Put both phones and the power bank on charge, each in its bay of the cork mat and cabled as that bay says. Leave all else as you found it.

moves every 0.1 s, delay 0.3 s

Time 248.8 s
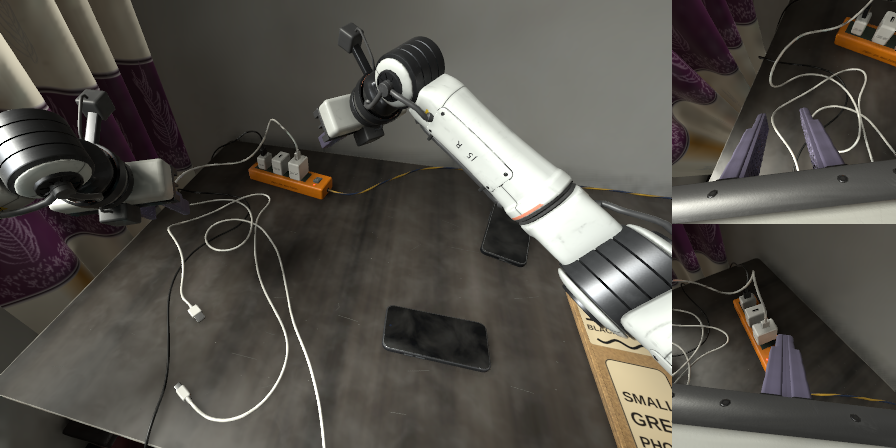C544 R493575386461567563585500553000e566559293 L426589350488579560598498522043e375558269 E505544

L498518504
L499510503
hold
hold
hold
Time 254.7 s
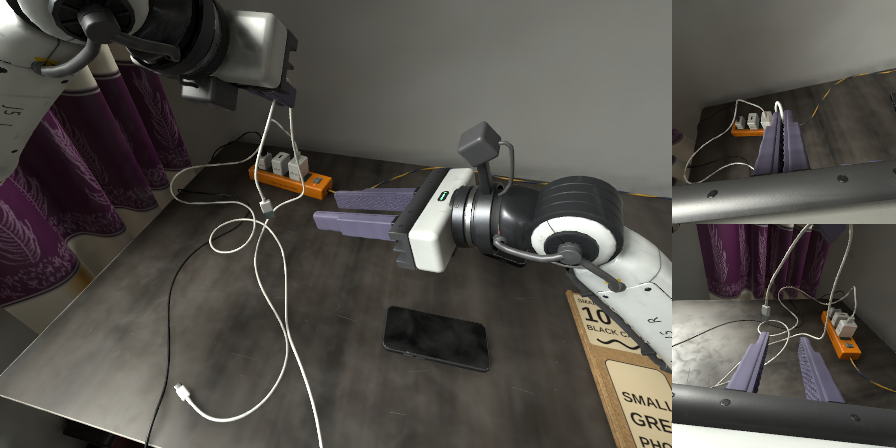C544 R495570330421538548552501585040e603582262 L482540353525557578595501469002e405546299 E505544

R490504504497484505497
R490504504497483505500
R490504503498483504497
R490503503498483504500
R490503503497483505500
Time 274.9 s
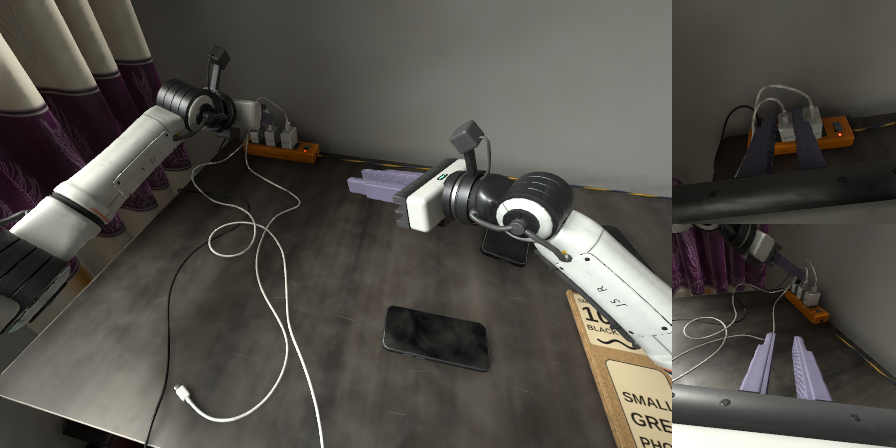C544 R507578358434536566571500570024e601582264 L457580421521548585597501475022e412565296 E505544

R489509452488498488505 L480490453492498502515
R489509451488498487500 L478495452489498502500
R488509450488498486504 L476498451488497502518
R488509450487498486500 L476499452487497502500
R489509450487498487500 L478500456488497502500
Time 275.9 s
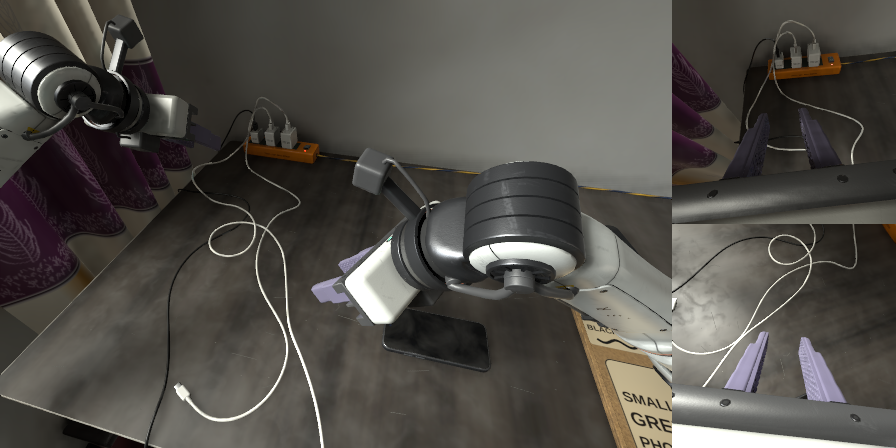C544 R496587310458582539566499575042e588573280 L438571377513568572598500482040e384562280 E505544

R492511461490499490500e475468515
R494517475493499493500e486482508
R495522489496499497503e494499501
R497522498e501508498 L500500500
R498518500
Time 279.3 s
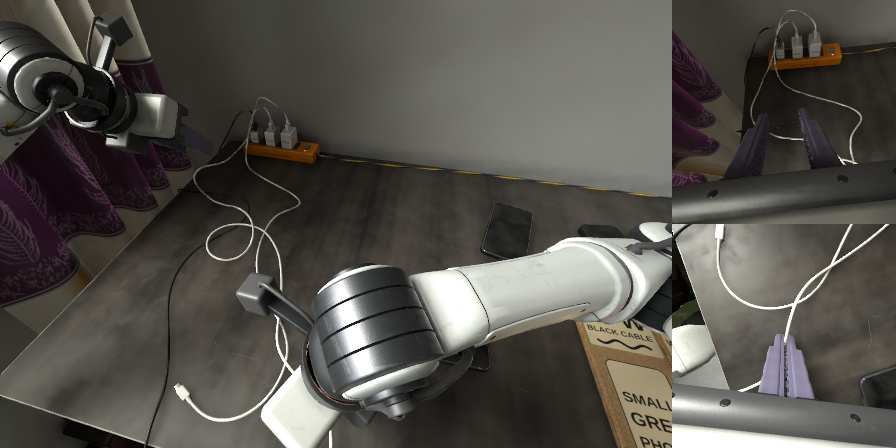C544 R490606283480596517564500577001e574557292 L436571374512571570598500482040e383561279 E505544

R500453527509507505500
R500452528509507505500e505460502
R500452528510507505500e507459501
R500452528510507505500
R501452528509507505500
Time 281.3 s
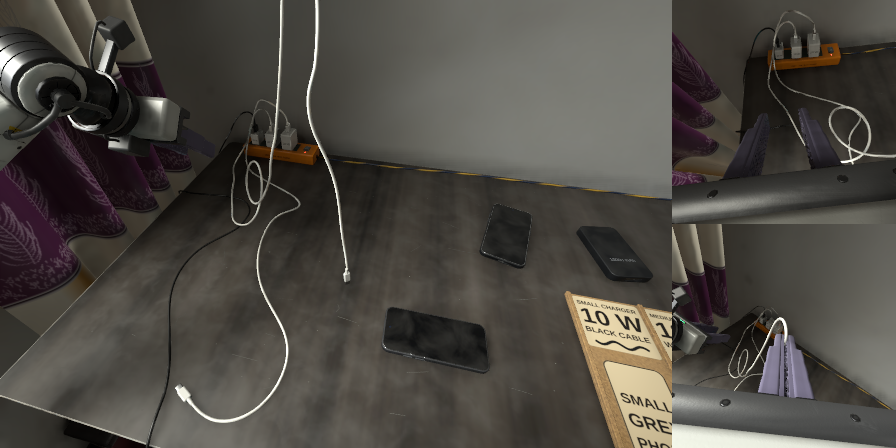C544 R492505341478548585596493529001e573507289 L437572373514570570598500481040e383561279 E505544

R502461520509506505500 L528488482504517497500
R501472515506504503500 L529488481504518497500
R501481510504502502500 L529488481505518497500
R500487507 L529488480505518497500
R501488506 L529488480504518496500
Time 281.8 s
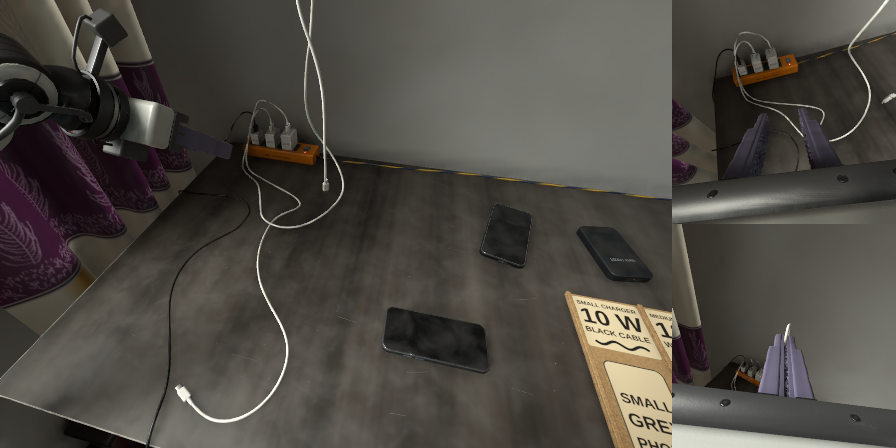C544 R493480355487529595599499514001e567499286 L450567365535565568590498457037e380561274 E505544

R500489506 L528488480504517496500
R500490505 L528488480504517497497
R500494503 L527488480504517497500
L525489482504516497500
L518492486503512498500
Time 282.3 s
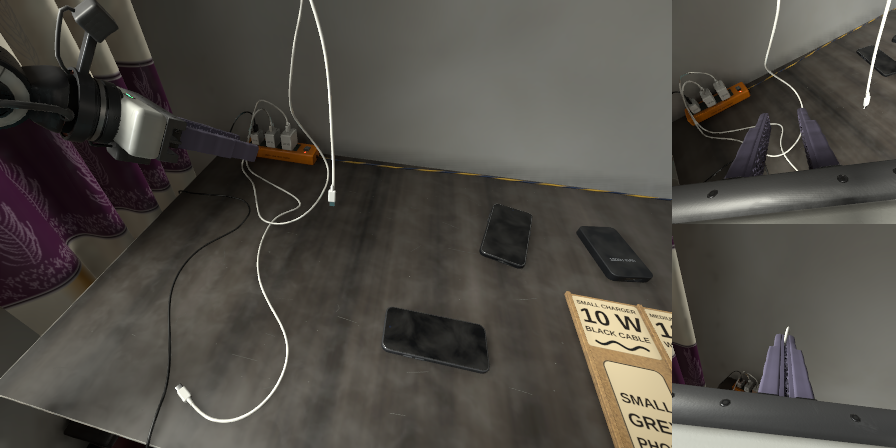C544 R494472360488526596599500512001e564496285 L465560354560556558570498429037e379563272 E505544

L512494491502508498500
L506497495
hold
hold
hold
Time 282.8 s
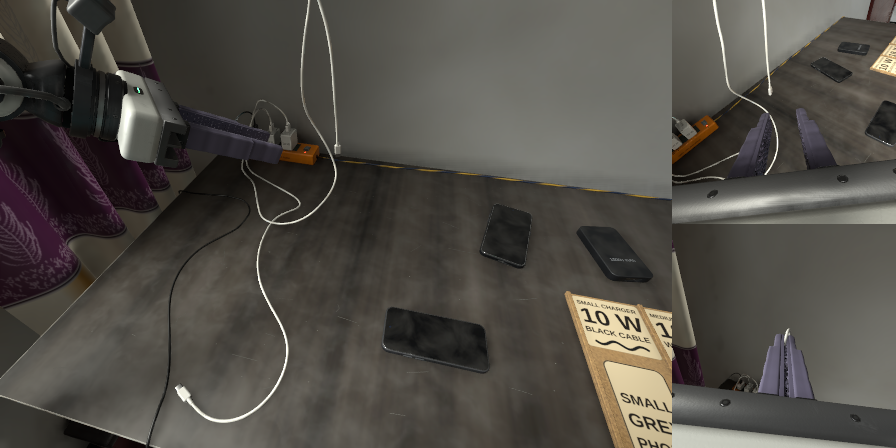C544 R494471361488526596599500512001e563495285 L477555346575550544551500414034e381564274 E505544

hold
hold
hold
hold
hold
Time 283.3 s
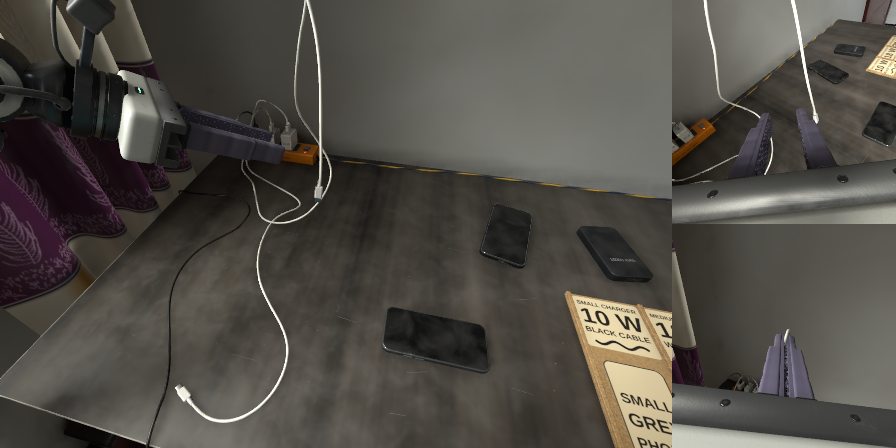C544 R494471361488526596599500512001e563495285 L477555345575550543550500413034e381564274 E505544

hold
hold
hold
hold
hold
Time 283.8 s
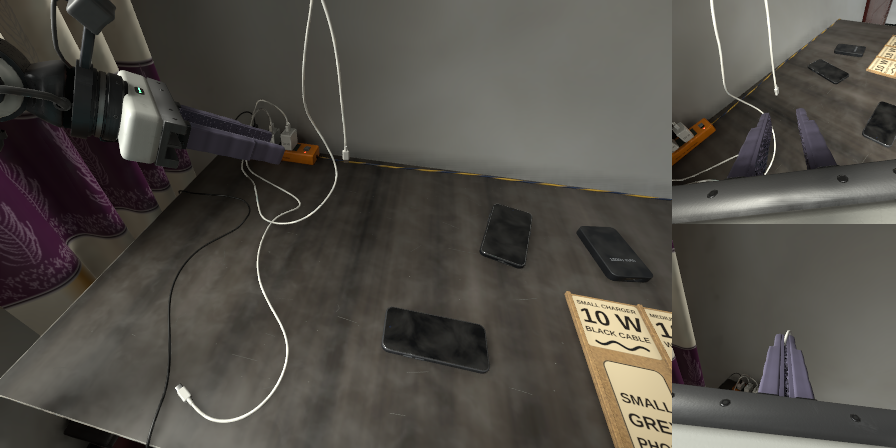C544 R494471361488526596599500512001e563495285 L477555345575550543550500413034e381564274 E505544

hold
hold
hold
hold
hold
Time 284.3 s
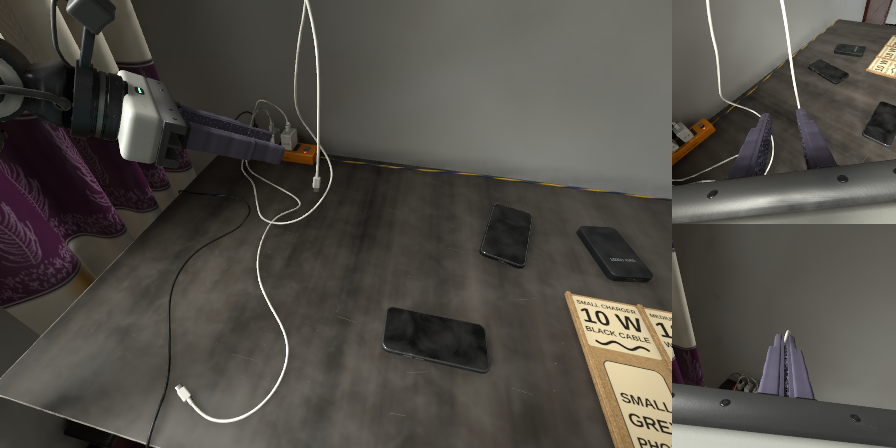C544 R494471361488526596599500512001e563495285 L477555345575550543550500413034e381564274 E505544

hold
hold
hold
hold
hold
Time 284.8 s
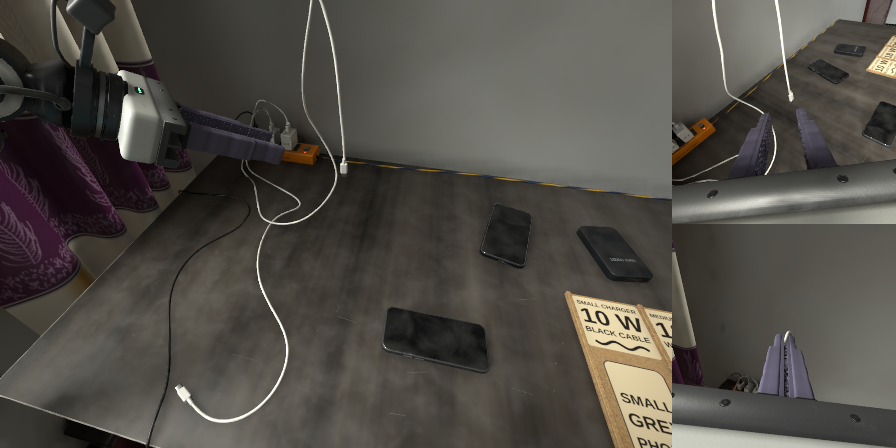C544 R494471361488526596599500512001e563495285 L477555345575550543550500413034e381564274 E505544

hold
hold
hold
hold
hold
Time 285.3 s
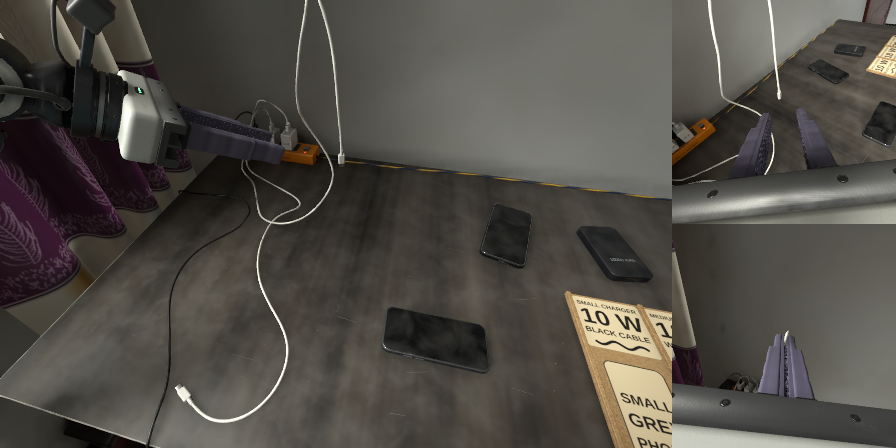C544 R494471361488526596599500512001e563495285 L477555345575550543550500413034e381564274 E505544

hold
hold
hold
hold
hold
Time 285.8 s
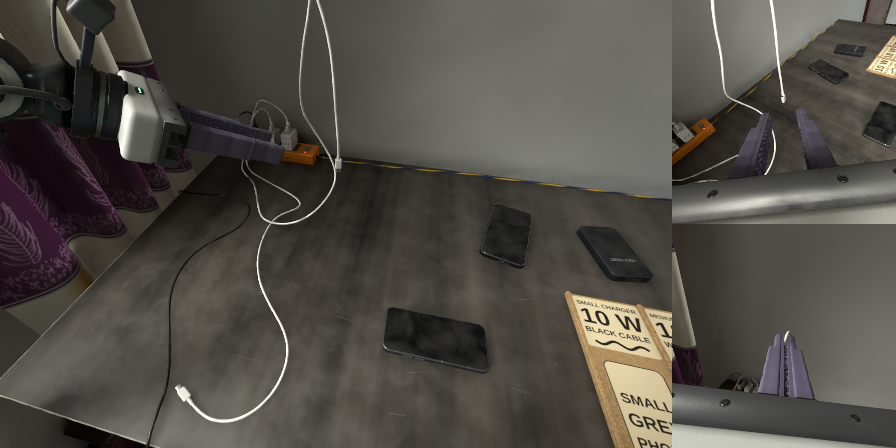C544 R494471361488526596599500512001e563495285 L477555345575550543550500413034e381564274 E505544

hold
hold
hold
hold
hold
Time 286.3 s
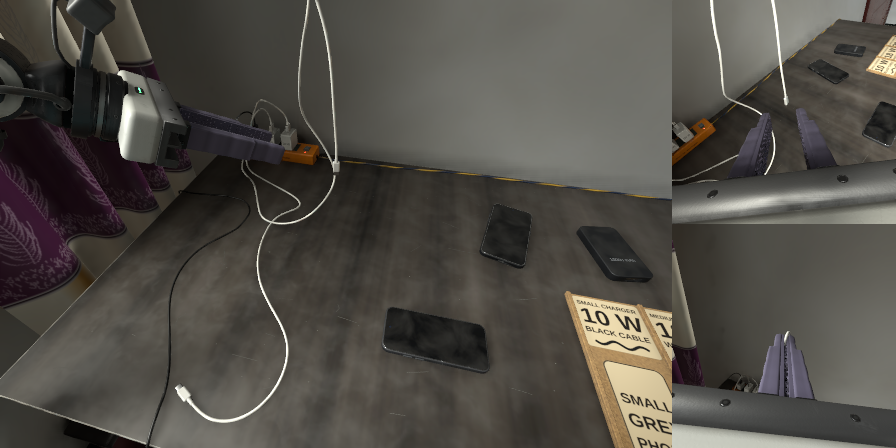C544 R494471361488526596599500512001e563495285 L477555345575550543550500413034e381564274 E505544

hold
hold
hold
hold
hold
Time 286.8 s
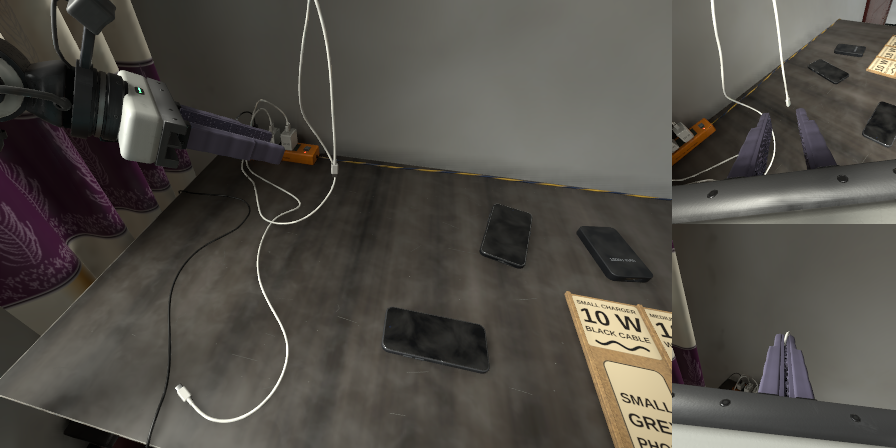C544 R494471361488526596599500512001e563495285 L477555345575550543550500413034e381564274 E505544

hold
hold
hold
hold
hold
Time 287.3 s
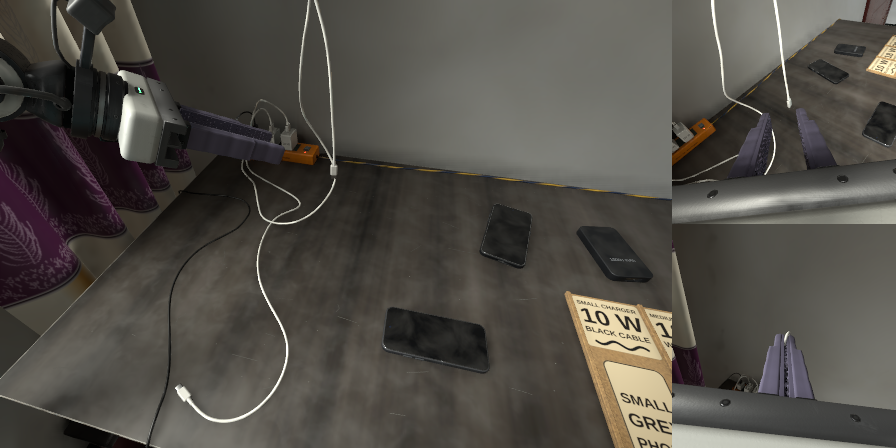C544 R494471361488526596599500512001e563495285 L477555345575550543550500413034e381564274 E505544

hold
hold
L502502502500503500500
L505504504500506499500
L509506506500510498500
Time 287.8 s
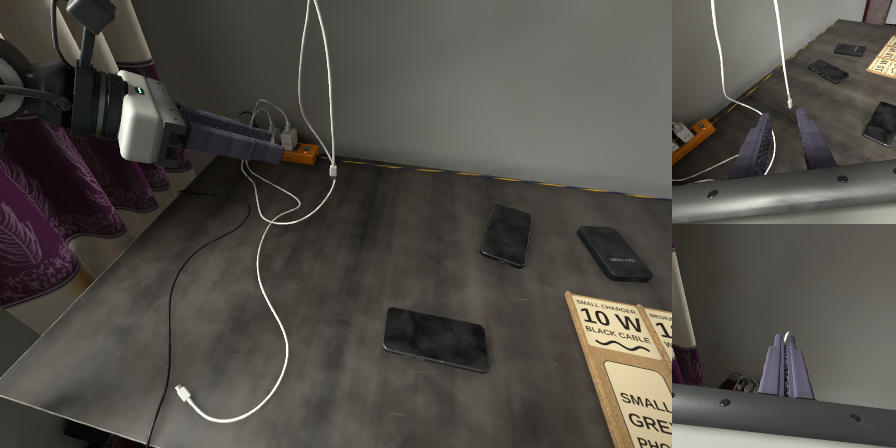C544 R494471361488526596599500512001e563495285 L477555345575550543550500413034e381564274 E505544

L511508508500514498497
L513509510500516497500
L514510511500517497500
L514511510500517497500
L514509509500516497500
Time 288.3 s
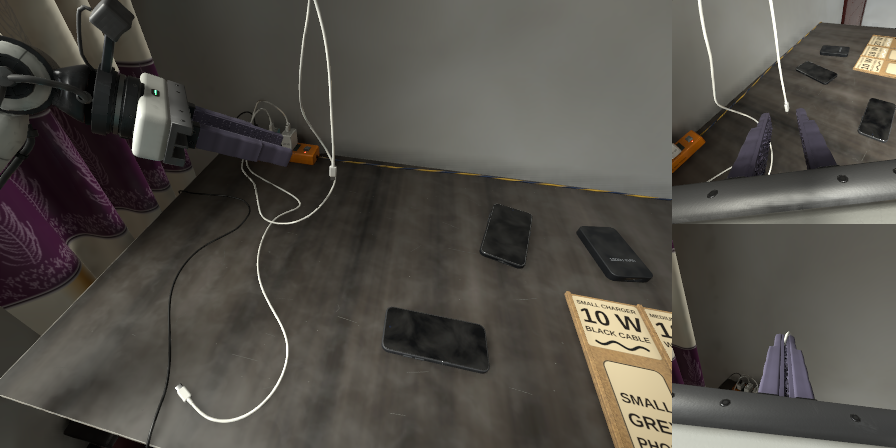C544 R494471361488526596599500512001e563495285 L481557348582548532536499407034e386567278 E505544

L513508508500514497500
L511508506500511498500
L510507504500506499500
L511506502501502500500
L512506500
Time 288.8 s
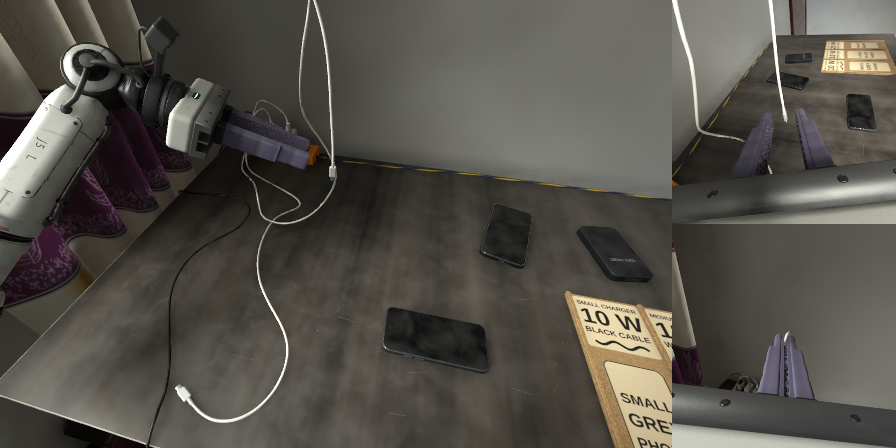C544 R494471361488526596599500512001e563495285 L488562353590542504506497400031e400568289 E505544

L513506500
L513506500
L513506500
L512506500
L511505500
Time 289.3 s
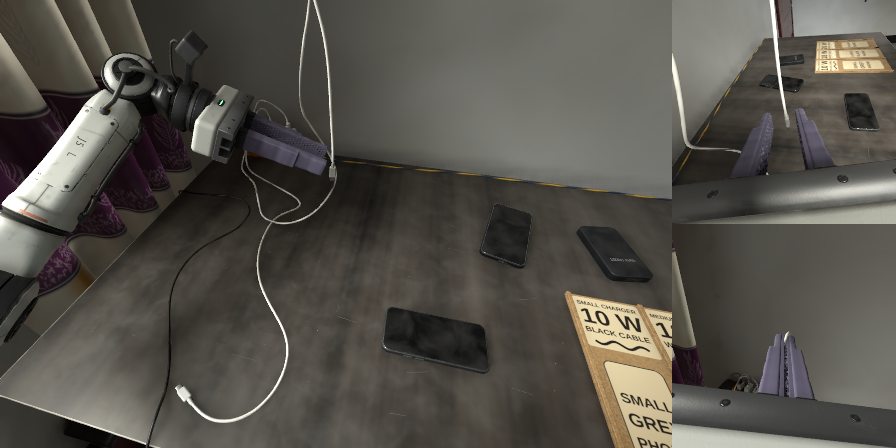C544 R494471361488526596599500512001e563495285 L495566354591542499499498400031e406569292 E505544

L507503500
hold
hold
hold
hold
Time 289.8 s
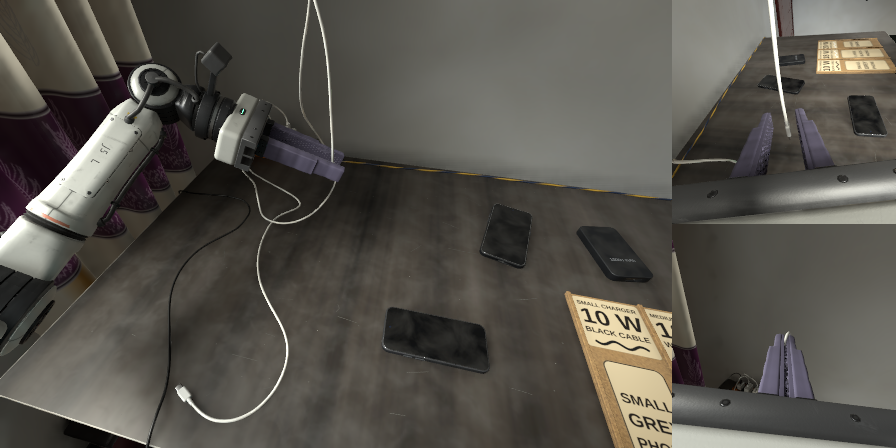C544 R494471361488526596599500512001e563495285 L501569354591542499500498400031e409570293 E505544

hold
hold
L500500500500500500469
hold
hold
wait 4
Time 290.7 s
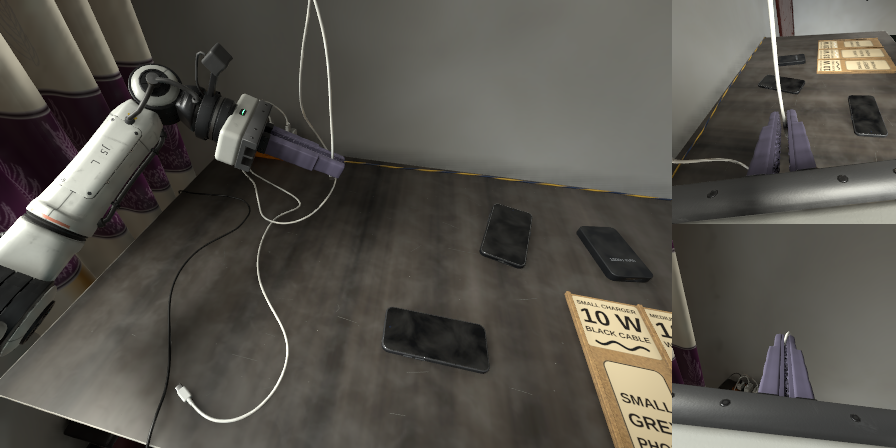C544 R494471361488526596599500512001e563495285 L501569354591542499500498400005e409570293 E505544

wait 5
R500508500
R500518500500500500517
R500529501
R500536501500500500529
R500532500
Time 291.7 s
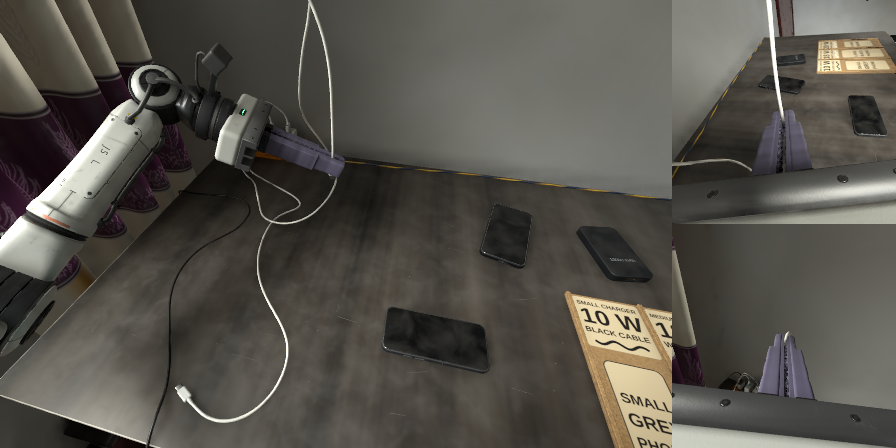C544 R494473361488526596599500512001e563496285 L501569354591542499500498400004e409570293 E505544

R500522500
R500511500
hold
hold
R501499498
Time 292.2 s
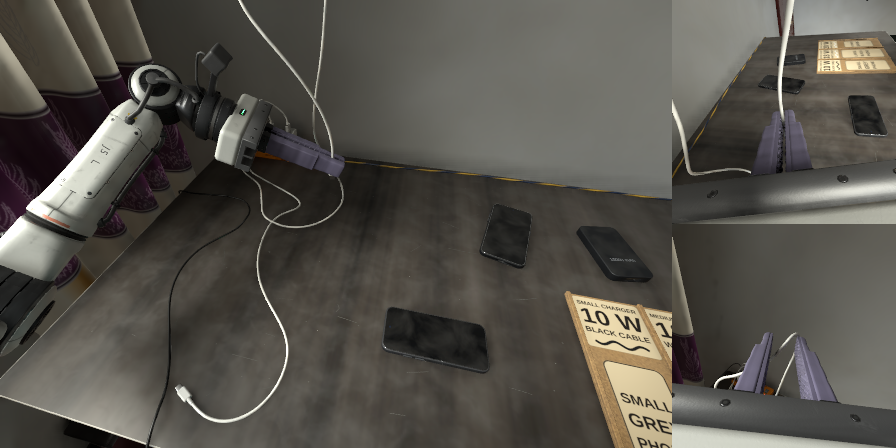C544 R493488361488526596599500512030e568504289 L501569354591542499500498400004e409570293 E505544

R503496492
R507493485
R512489474500499499500
R518490467500498498506
R525499471500494493500
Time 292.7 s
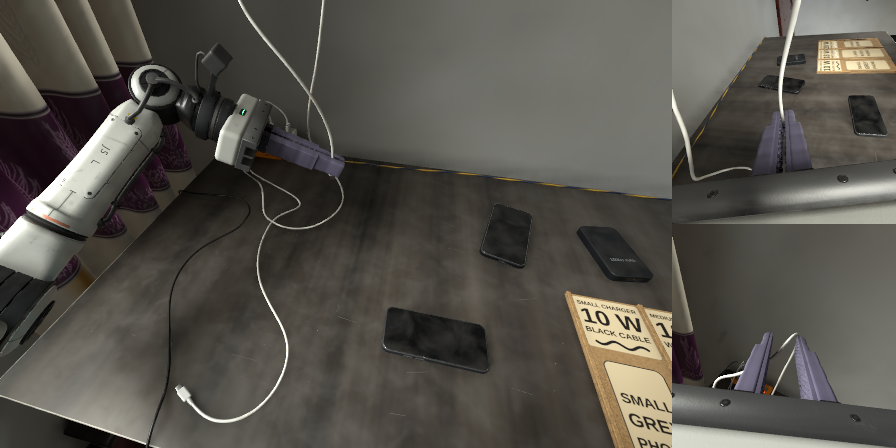C544 R495487358488526596599500512030e569504288 L501569354591542499500498400004e409570293 E505544

R531511482500488487515 L499500499
R536523492500483482500 L494501497499499503500
R538530497500481479511 L486502494499497506500
R538533498500480478500 L475503488499495511500
R538533498500479478510 L465505483498493515500
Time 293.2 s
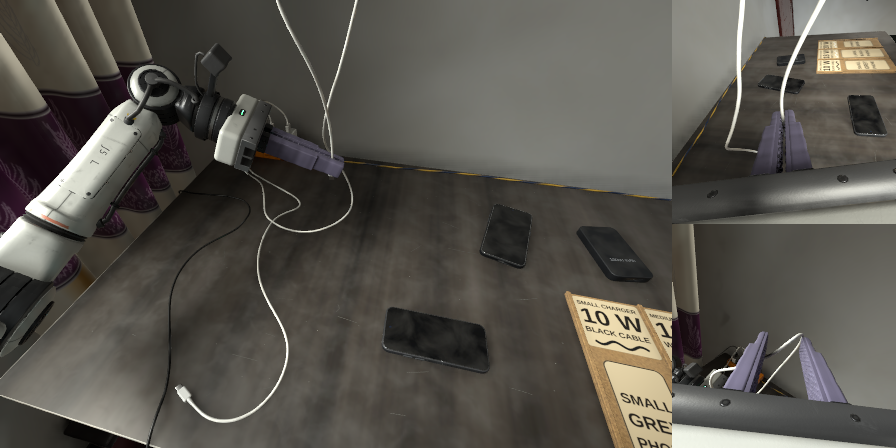C544 R507488345479527594596486525045e584504285 L500569353591542499500497400004e409570293 E505544

R539533497500479478500 L459505480497491517500
R540533497500480478509 L456505479497491519500
R540533497500480478500 L454505478497491520500e473484487
R541533498501479477509 L453506478496491519500e476484487
R541533498501479477500 L456505479497491518500
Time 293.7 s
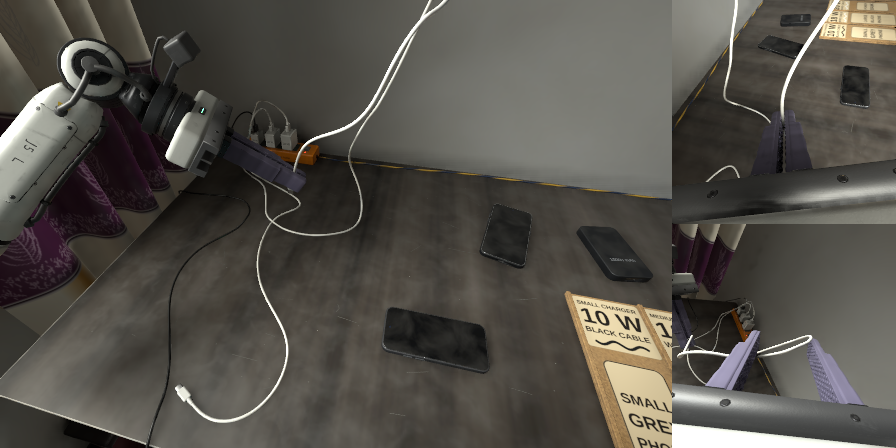C544 R529506344458540582566451557073e613522271 L483571345577564509515496401004e395566287 E505544

R541534497500479477509 L460503481497492517500
R542534496500479478500 L470503486497494513500
R542534497501480478509 L480502491498497508500
R543534497501480477500 L491501495499499504500
R543534497501479477509
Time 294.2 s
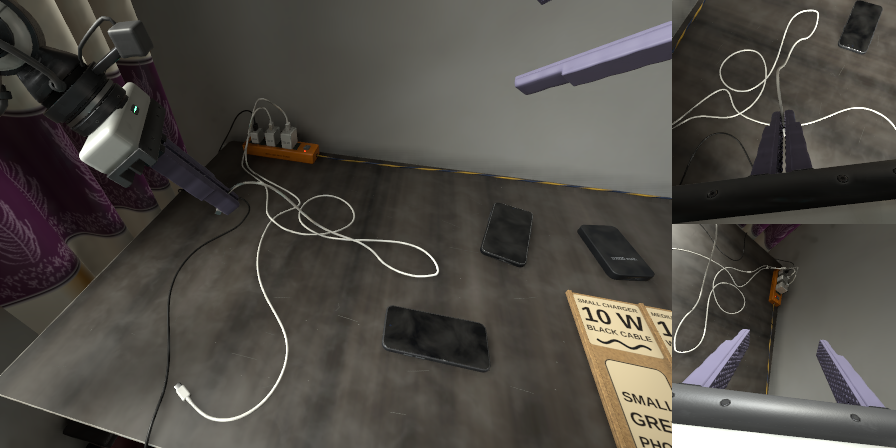C544 R552523342450559564515433573091e625531258 L460572334549586516532499405004e382555279 E505544

R544534497500479477500
R544534498500480477500
R544533498501480478500 L500500500
R545533498501480478500
R546533498501479477500
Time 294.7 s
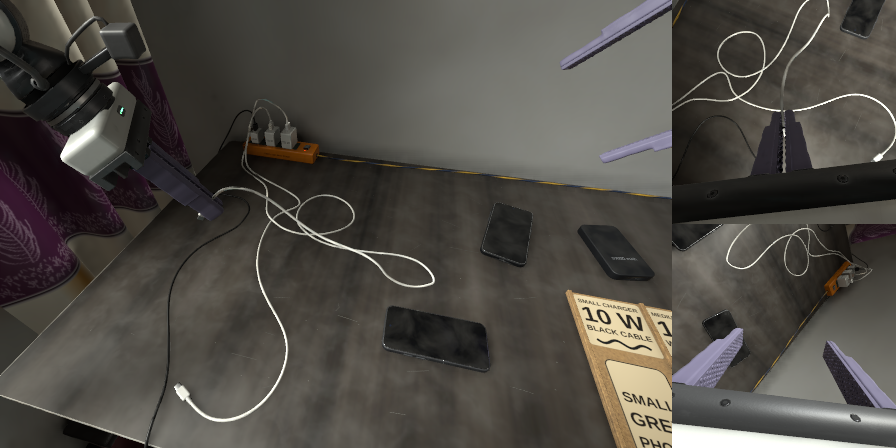C544 R576541340457578546459438567109e627534254 L456573333544588516534500406004e380553278 E505544

R546532498501479477500
R546532498501480478500
R546531499501480478500
R545532500501480478500
R542533500501481479500
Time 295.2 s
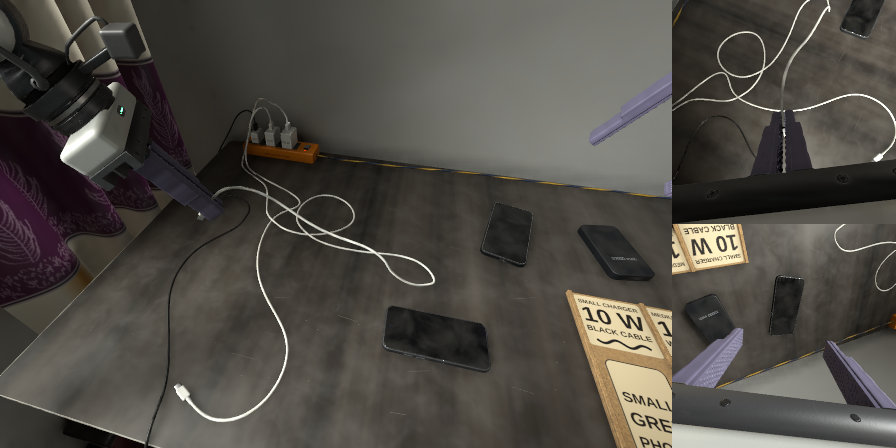C544 R598558339474590535419460543109e628536252 L456573333544588516534500406004e380553278 E505544

R534537501500485483500
R524540503500490488500
R513544504501495494500
R504545504e502509494
R500536504e501506496
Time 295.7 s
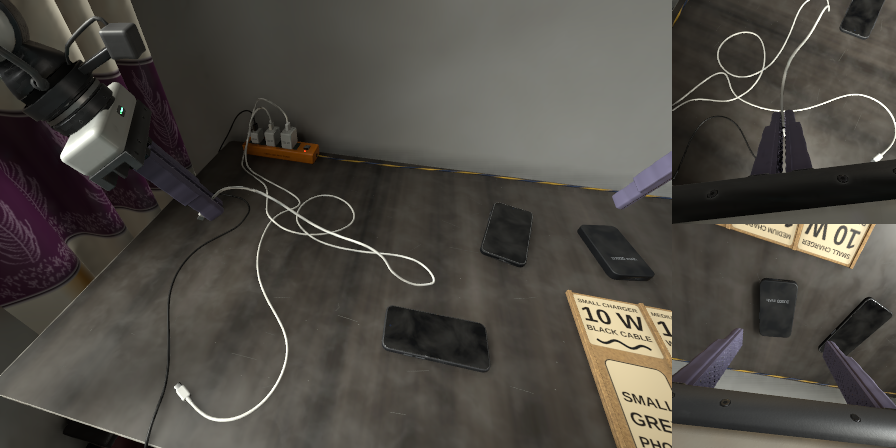C544 R622579339499595530400497509109e630539248 L456573333544588516534500406004e380553278 E505544

R500523503
R500511501500500500500
hold
hold
hold
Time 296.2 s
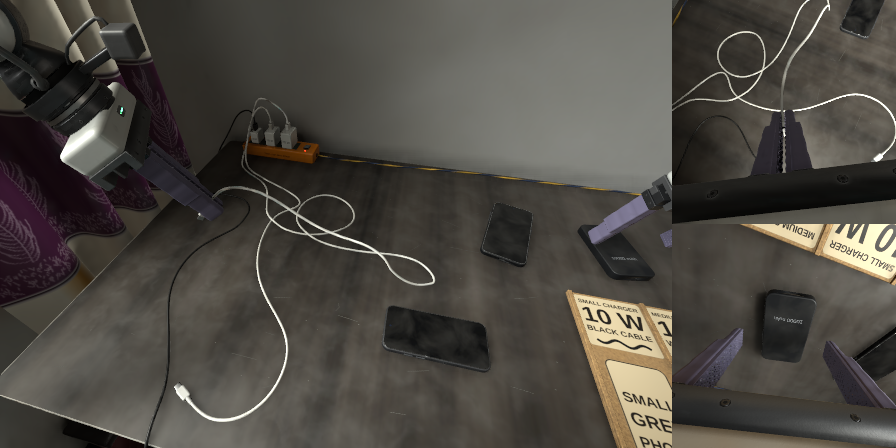C544 R625597341502595531400500506109e630543246 L456573333544588516534500406004e380553278 E505544

hold
R499507499500500500485
R499514499500500500480
R499518499
R499516499
R500509500
R500503500
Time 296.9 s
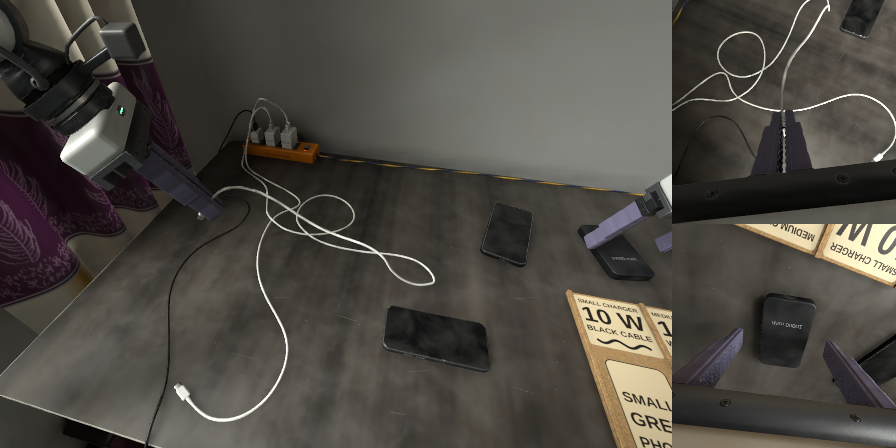C544 R624601341502595531400500506109e630544245 L456573333544588516534500406004e380553278 E505544

R500500500
R500500500500500500460
R500500500500500500460
R500500500500500500460
R500500500500500500490
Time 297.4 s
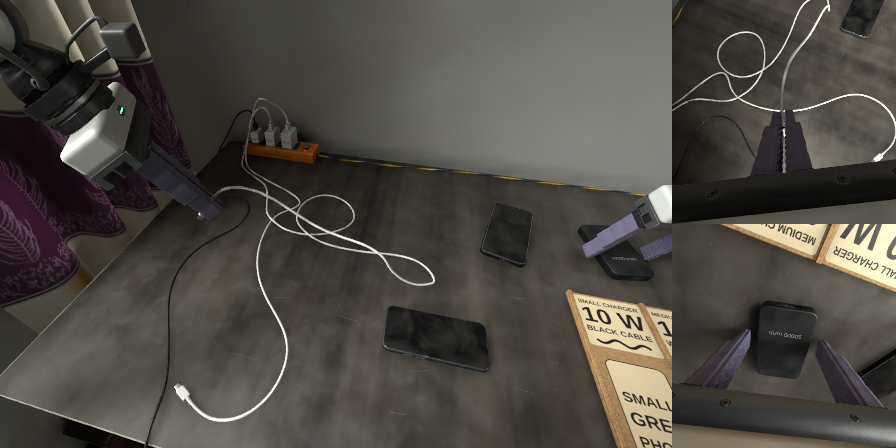C544 R624605341502595531400500506089e631545245 L456573333544588516534500406004e380553278 E505544

R500500500500500500490
R500500500500500500490
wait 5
R500491500 L504498503500498498500
R500481500 L509496507499496494500
R498469501500502500500 L515493512499494490500
R493464501500504501500 L520490516499492487500
R484470503499508504500 L524488518499490485500
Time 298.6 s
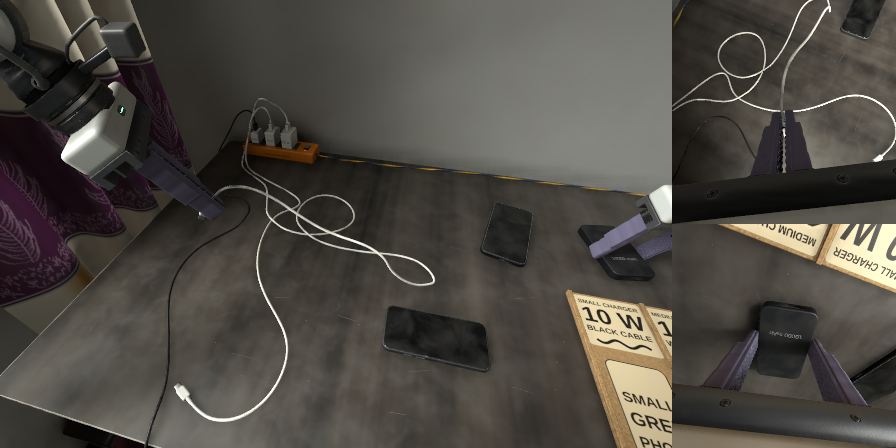C544 R624604340502595531400500506068e630545245 L457572333545588516535499406004e380553278 E505544

R476480505499513507500 L525487520498489483500
R470488506499516508500 L526487521498489483500
R467492506498518509500 L525486521499489483500
R466493506498519509500 L525486520499489483500
R466492507499519509500 L524486521498489483500
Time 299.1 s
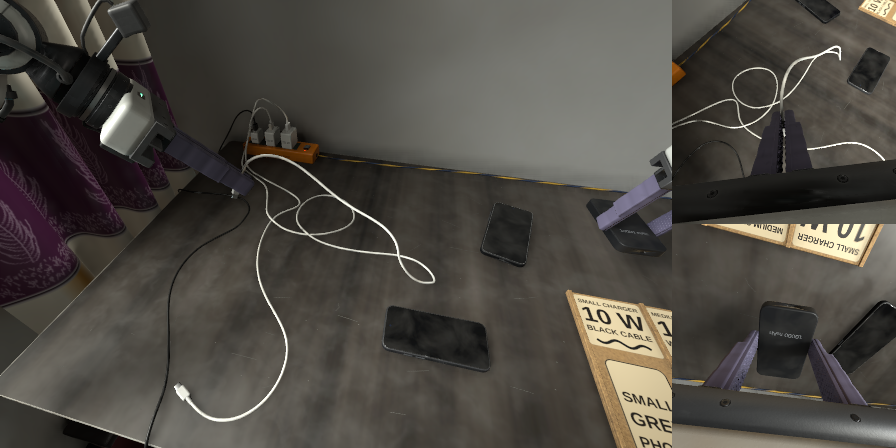C544 R618589342500595530402495518068e629542250 L468567342562575522548486413004e383557280 E505544

R466493506499518509500 L524486521498489483500
R467493506498518510500 L524486521499489483500
R467493506498518509500 L524487521499489483500
R466492507498518509500 L523486521499490483500
R466492507499519509500 L522486521498489483500
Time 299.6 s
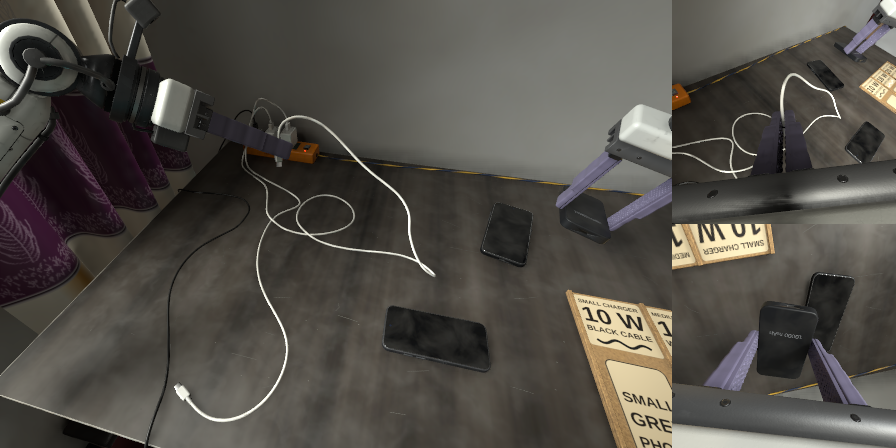C544 R599585345494596528416480551068e625542258 L482559353577554534557466425004e388564282 E505544

R466492507499519509500 L522486521498489483500
R466492507499518509500 L523487520498489483500
R466493507498518510500 L522487520499489484500
R467493506498519510500 L520490517499491486500
R467493506499519509500 L518494513499493489500
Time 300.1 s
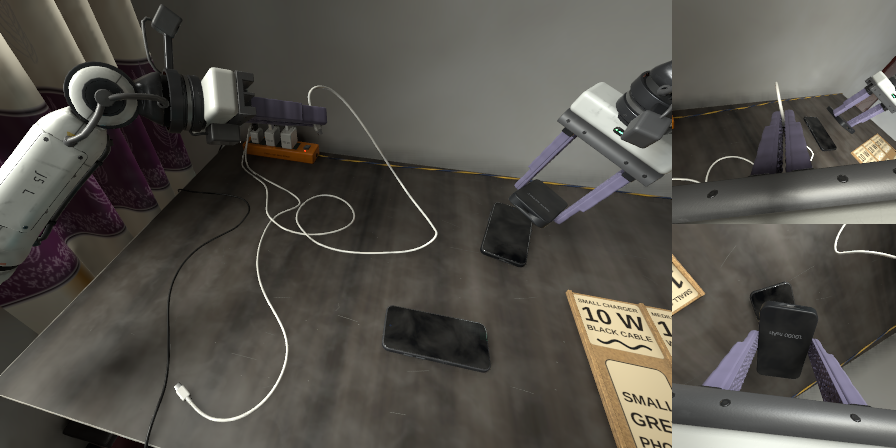C544 R581582349488595527444471577068e619542266 L495552365582529549556445438004e396572285 E505544

R467492507499518509500e489496512 L515500507499495493500
R467492507498518509500 L513506502500497496500
R467492507498519509500 L513510497500498498500
R466492508499519509500 L513513495
R467492507499518510500 L512512494
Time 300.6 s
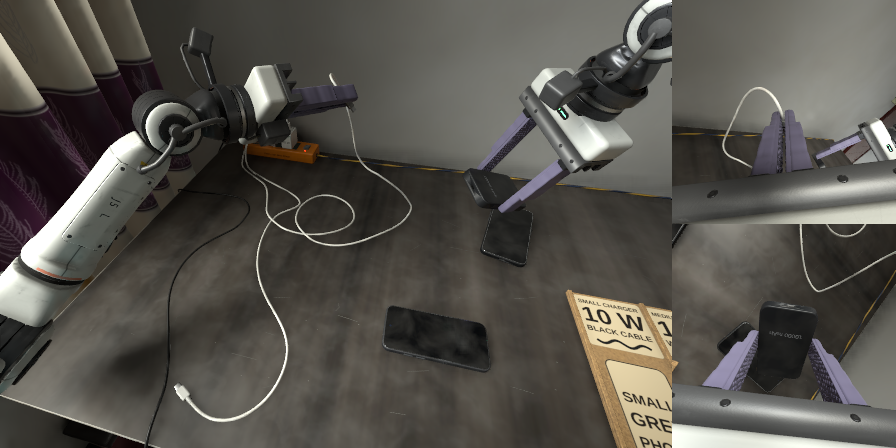C544 R562578353481594530480467592068e613542274 L505548373579512560550431448004e407579286 E505544

R467492507499518509500 L510511495
R467492507498519509500 L507506497
R467492507498519509500
R469492507499518509500
R471493507499516508500
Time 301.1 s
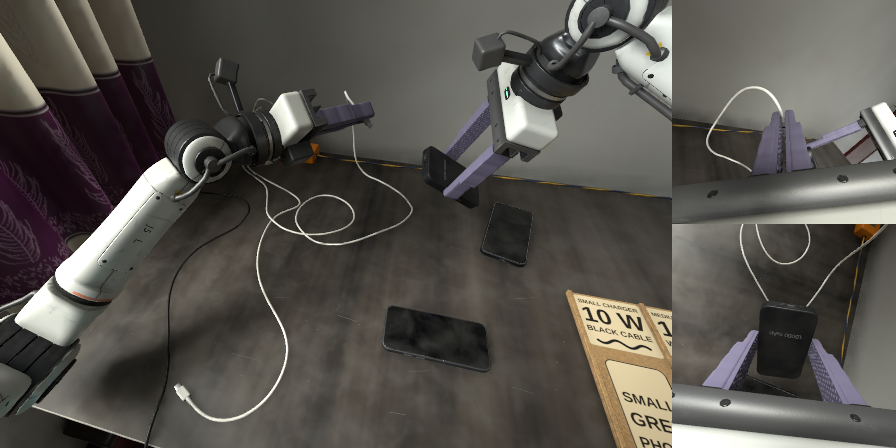C544 R544574357476591534519470593068e604542281 L512554371578510562550430449004e412585284 E505544

R478495505499512506500
R486496503499508504500
R493497501500504503500
hold
hold
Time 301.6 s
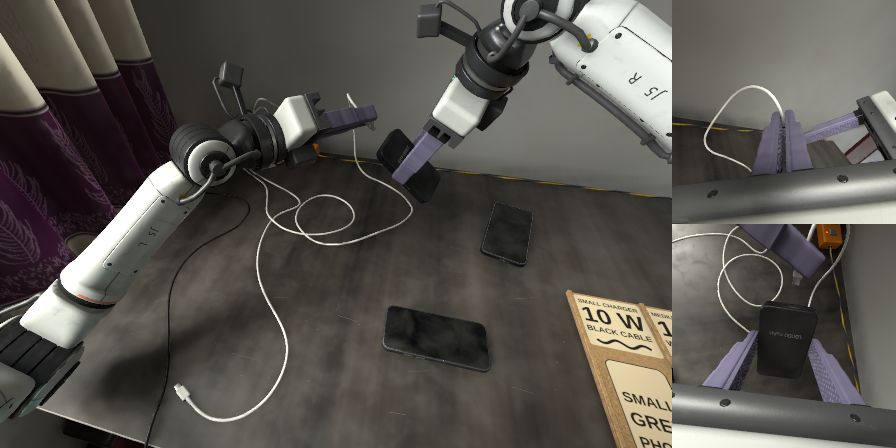C544 R528571360475589539551478583068e595541287 L513555371578510562550430449004e413585284 E505544

hold
L502502498500501501500
L503505496499502501500
L503505496498502502500
L503504497498503502500
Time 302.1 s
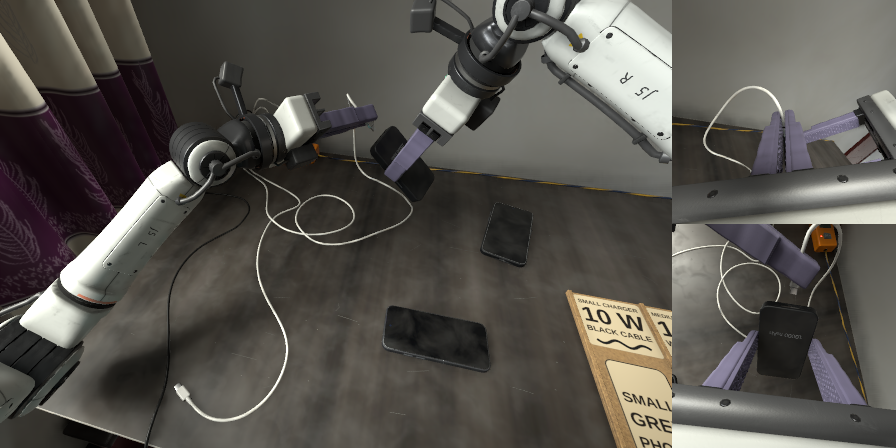C544 R526570361474588540554480581068e594541287 L513555371578510562550430449004e413585284 E505544

L504503498497505503500
L504503499496506504500
L503502499497504503500
L502502499
L502502500
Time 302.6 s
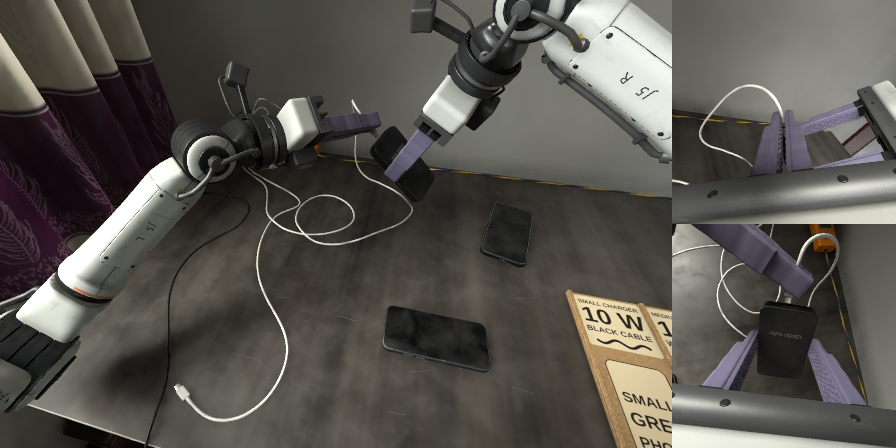C544 R526570361474588539554480581068e594541287 L514557369581515557549430449004e412583286 E505544

L503502500
R499498500500500500500 L504501501
L504501502
L504500503
L505500503
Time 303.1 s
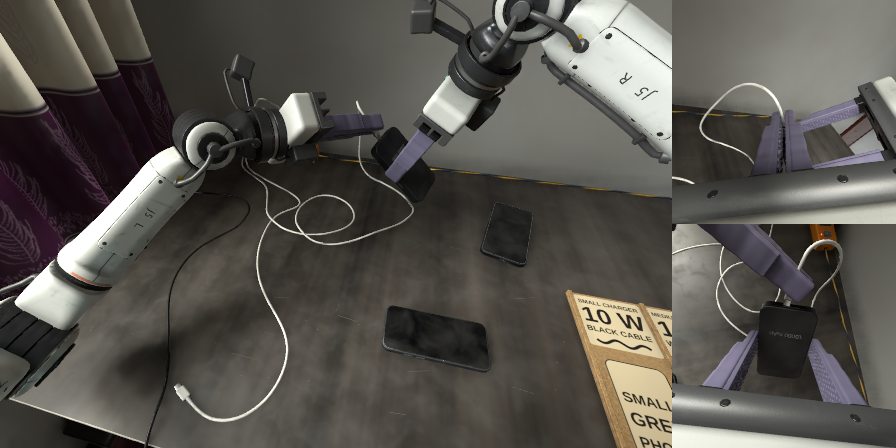C544 R526570361474588539555480581068e594541287 L516558369582519554550430449004e412581287 E505544

L504500503501499500500
L503501502502498499500
L502502501503496497500
L501502499504494496500
L500503496504494496500
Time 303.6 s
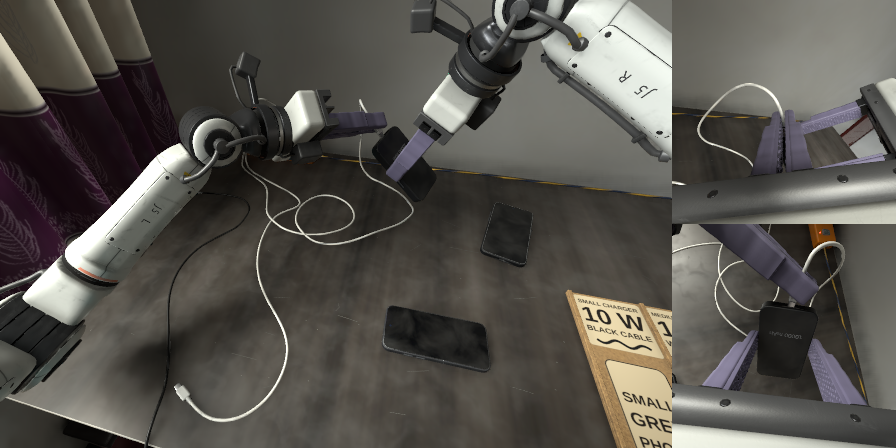C544 R527570361475588539556480581068e594541288 L517558370582519554550430449004e414581288 E505544

L501504494503496496500
L503506494501498497500
L505507494
L508508494
L509509494
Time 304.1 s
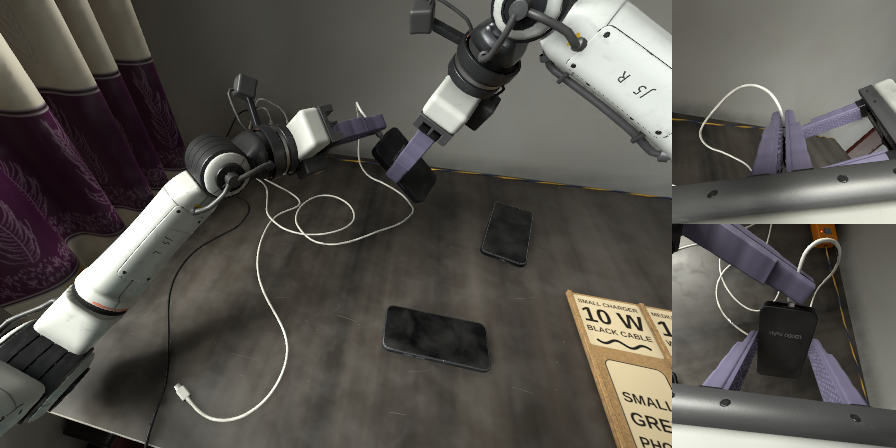C544 R527571361475589539555480581068e594541288 L516558369578510562550430449004e416588283 E505544

L509509495
L508509494499502501500
L508508494
hold
hold
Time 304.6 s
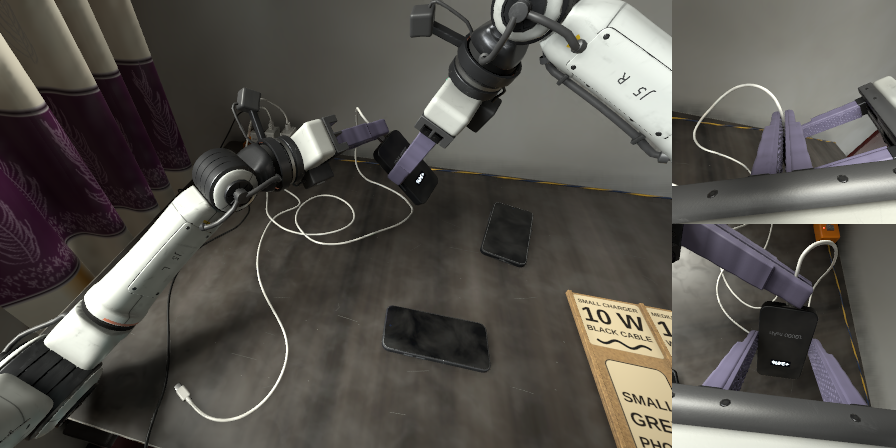C544 R527571360476589538555480581068e594541287 L518560369577508564550430449004e417591281 E505544

hold
L504504496
L501500497
L498498499
L497496500
L496497500
